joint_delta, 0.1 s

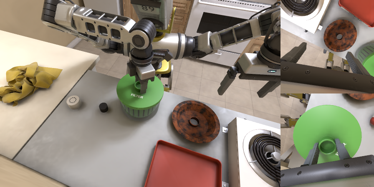R joints 140 23 -104 102 -44 89 138, 334 -48 993, 0 0 -100, 91 42 0, 44. L joints -29 141 57 80 -48 108 -146, 408 257 1079, 0 0 -100, 0 -100 0, 110. Torso joints 227. Base. Camera 697 -37 1415, -61 -2 -79, -6 100 2

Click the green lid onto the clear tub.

R490503492520487478507490 L498502500497500500498500 B500500500
